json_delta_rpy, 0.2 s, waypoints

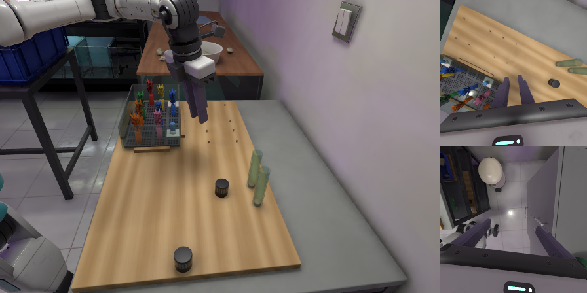R 460 -420 233, 0 0 -100, 0 -100 0, 128. L 460 383 149, 14 16 -98, 73 -69 -1, 24. Base. Camera 542 -206 486, -3 81 -59, 100 8 6

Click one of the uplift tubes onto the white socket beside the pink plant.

{"right": {"position": {"x": 0.2, "y": 0.0, "z": -0.2}, "rotation": {"roll": 0.1, "pitch": 0.0, "yaw": 0.0}}, "left": {"position": {"x": 40.3, "y": -30.9, "z": 5.8}, "rotation": {"roll": -1.1, "pitch": 0.2, "yaw": 5.0}, "grip": 0.34}, "base": {"forward": -0.1, "left": -0.1, "turn_left": 0.0}}
